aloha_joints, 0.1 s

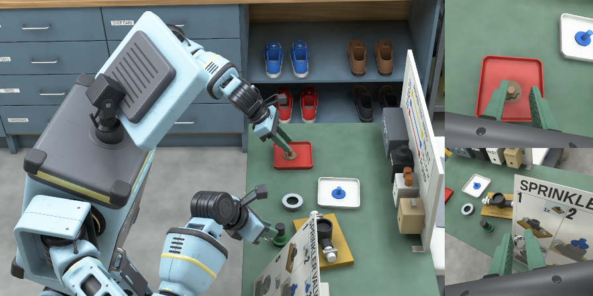R joints 107 45 -64 123 -101 75 33, 472 -93 270, 47 48 -74, 71 -70 0, 18. L joints 99 98 -96 129 52 -48 -132, 423 457 64, 62 3 -78, 3 -100 -1, 32. Torso joints 464. Base. Camera 699 -1218 1501, -21 73 -65, 97 23 -5
[1.721, 1.704, -1.670, 2.254, 0.902, -0.832, -2.296, 0.29, 1.869, 0.788, -1.123, 2.151, -1.757, 1.309, 0.583, 0.17, 0.464, 0.000, 0.000, 0.000]

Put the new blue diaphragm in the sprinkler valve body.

[1.726, 1.599, -1.636, 2.224, 0.913, -0.878, -2.276, 0.29, 1.869, 0.788, -1.123, 2.150, -1.757, 1.308, 0.582, 0.00, 0.464, 0.000, 0.000, 0.000]
